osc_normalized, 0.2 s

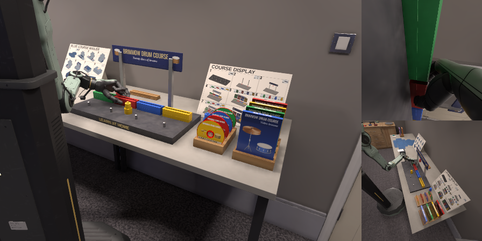R 556 -149 54, -35 -79 -51, 86 -48 16, 35, tips 19 28 149, 31 81 150, 8 84 150, -14 51 67. Base. Camera -652 -425 485, 91 -4 -41, -2 -100 4

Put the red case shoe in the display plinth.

[0.001, 0.001, 0.024, 0.000, 0.000, 0.000, 0.35, 0.000, -0.024, 0.003, 0.001, 0.022, 0.000, 0.000, 0.021, 0.001, 0.000, 0.000, 0.000, 0.000, 0.000, 0.000]
